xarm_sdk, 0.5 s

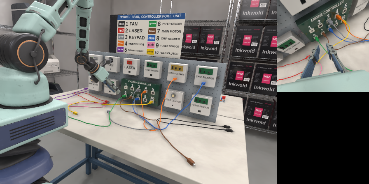R 575 68 114, 68 -24 -69, -34 -94 -1, 29. Base. Camera -257 -544 369, 85 46 -24, 49 -87 7
arm.set_servo_cartesian([575.1, 67.7, 113.5, -179.3, -46.5, -20.4])
arm.set_gripper_position(179)
base.move(0.0, 0.0, 0.0)

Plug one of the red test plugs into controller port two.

arm.set_servo_cartesian([576.2, 121.4, 97.2, -180.0, -45.6, -55.0])
base.move(0.0, -0.2, 0.0)
